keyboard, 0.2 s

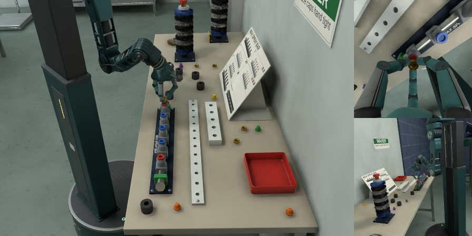R -79 772 1240, 0 100 0, -95 0 -31, 18, tips 0 -16 152, 16 9 152, -16 9 152. Base. Camera 895, -2 58 81, 100 3 0

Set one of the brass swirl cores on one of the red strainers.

> d1 f5 x15
